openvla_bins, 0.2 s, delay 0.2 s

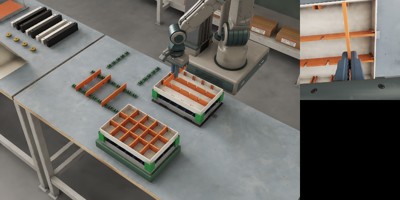R 114 -117 1862, 0 72 70, -78 -44 45, 3. Base. Camera 1345, 0 -72 -70

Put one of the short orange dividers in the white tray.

128 129 129 128 128 128 0 128 128 128
